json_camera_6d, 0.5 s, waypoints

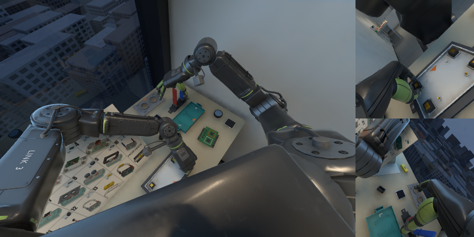R -18 -96 557, 1 53 85, -100 -5 4, 96, tips 15 -12 123, 24 104 125, 6 106 125, -10 40 66, -22 39 60. L 23 215 563, 4 56 83, -63 -63 46, 7, tips 15 -32 124, 16 -62 125, 7 -45 64, -10 -42 57, -22 -41 52. Base. Head -20 58. Camera 623, 0 -53 -85
{"right": {"position": [-0.018, -0.096, 0.557], "rotation": [-0.069, 0.849, -0.524, -0.998, -0.054, 0.044], "gripper": 0.096, "thumb": [0.015, -0.012, 0.123], "index": [0.024, 0.104, 0.125], "middle": [0.006, 0.106, 0.125], "ring": [-0.010, 0.040, 0.066], "little": [-0.022, 0.039, 0.060]}, "left": {"position": [0.023, 0.215, 0.563], "rotation": [-0.778, 0.538, -0.325, -0.627, -0.631, 0.457], "gripper": 0.007, "thumb": [0.015, -0.032, 0.124], "index": [0.016, -0.062, 0.125], "middle": [0.007, -0.045, 0.064], "ring": [-0.010, -0.042, 0.057], "little": [-0.022, -0.041, 0.052]}, "base": [0.000, 0.000, 0.000], "head": [-0.347, 1.010]}

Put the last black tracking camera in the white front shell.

{"right": {"position": [0.091, -0.002, 0.584], "rotation": [0.559, 0.704, -0.438, -0.829, 0.476, -0.293], "gripper": 0.096, "thumb": [0.016, -0.013, 0.123], "index": [0.024, 0.106, 0.125], "middle": [0.006, 0.106, 0.125], "ring": [-0.010, 0.040, 0.066], "little": [-0.021, 0.039, 0.059]}, "left": {"position": [0.019, 0.193, 0.522], "rotation": [-0.778, 0.534, -0.332, -0.628, -0.658, 0.415], "gripper": 0.016, "thumb": [0.015, -0.026, 0.124], "index": [0.015, -0.068, 0.125], "middle": [0.007, -0.045, 0.068], "ring": [-0.010, -0.042, 0.061], "little": [-0.022, -0.040, 0.055]}, "base": [0.000, 0.000, 0.000], "head": [-0.346, 1.010]}
